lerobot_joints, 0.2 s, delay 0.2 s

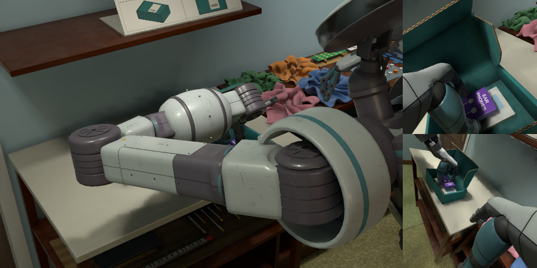R joints 32 57 23 122 86 -95 -10, 524 -433 981, -13 7 -99, 79 61 -6, 119, tips 21 -14 152, 30 125 155, 5 130 154. L joints 108 29 -92 120 39 -87 98, 650 -60 868, 1 -9 -100, -100 -6 -1, 35, tips 20 -20 153, 21 -95 154, 9 -56 78. Torso joints 401. Base. Camera -398 752 1732, 71 -48 -52, -57 -82 -2
{"right_j1.pos": 31.5, "right_j2.pos": 57.0, "right_j3.pos": 23.4, "right_j4.pos": 122.0, "right_j5.pos": 86.2, "right_j6.pos": -95.5, "right_j7.pos": -9.8, "right_grip.pos": 100, "right_thumb_x.pos": 21.2, "right_thumb_y.pos": -14.0, "right_thumb_z.pos": 151.7, "right_index_x.pos": 29.8, "right_index_y.pos": 125.3, "right_index_z.pos": 154.9, "right_middle_x.pos": 5.3, "right_middle_y.pos": 129.7, "right_middle_z.pos": 154.2, "left_j1.pos": 107.9, "left_j2.pos": 29.4, "left_j3.pos": -92.3, "left_j4.pos": 120.1, "left_j5.pos": 39.1, "left_j6.pos": -87.3, "left_j7.pos": 97.9, "left_grip.pos": 29, "left_thumb_x.pos": 20.1, "left_thumb_y.pos": -20.4, "left_thumb_z.pos": 153.3, "left_index_x.pos": 21.4, "left_index_y.pos": -95.3, "left_index_z.pos": 154.3, "left_middle_x.pos": 8.5, "left_middle_y.pos": -56.3, "left_middle_z.pos": 78.5, "t1.pos": 400.5, "forward.pos": 0.0, "left.pos": 0.0, "turn_left.pos": 0.0}

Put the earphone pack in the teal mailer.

{"right_j1.pos": 31.4, "right_j2.pos": 56.9, "right_j3.pos": 23.3, "right_j4.pos": 122.0, "right_j5.pos": 86.2, "right_j6.pos": -95.5, "right_j7.pos": -9.9, "right_grip.pos": 100, "right_thumb_x.pos": 21.2, "right_thumb_y.pos": -14.2, "right_thumb_z.pos": 151.9, "right_index_x.pos": 29.9, "right_index_y.pos": 129.5, "right_index_z.pos": 153.4, "right_middle_x.pos": 5.3, "right_middle_y.pos": 129.2, "right_middle_z.pos": 154.1, "left_j1.pos": 106.4, "left_j2.pos": 29.3, "left_j3.pos": -93.7, "left_j4.pos": 119.3, "left_j5.pos": 36.8, "left_j6.pos": -86.1, "left_j7.pos": 98.4, "left_grip.pos": 17, "left_thumb_x.pos": 20.6, "left_thumb_y.pos": -24.9, "left_thumb_z.pos": 152.8, "left_index_x.pos": 21.9, "left_index_y.pos": -90.8, "left_index_z.pos": 153.8, "left_middle_x.pos": 8.5, "left_middle_y.pos": -56.3, "left_middle_z.pos": 78.4, "t1.pos": 401.3, "forward.pos": -0.1, "left.pos": -0.1, "turn_left.pos": 0.0}
